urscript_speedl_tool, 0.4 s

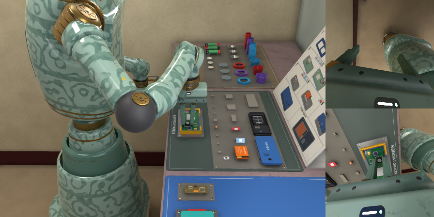R 56 600 933, -1 100 -1, -100 -1 6, 16. L -129 863 1463, -1 100 -1, -3 -1 -100, 110. Base. Camera 1433, -2 51 86, 100 4 0

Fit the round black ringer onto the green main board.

speedl(in_tool([0.001, 0.000, 0.010, 0.00, 0.00, 0.00]), a=5) # right
rq_move(223) # right
speedl(in_tool([0.000, 0.000, 0.000, 0.00, 0.00, 0.00]), a=5) # left
rq_move(0) # left
set_base([0.000, 0.000, 0.000])
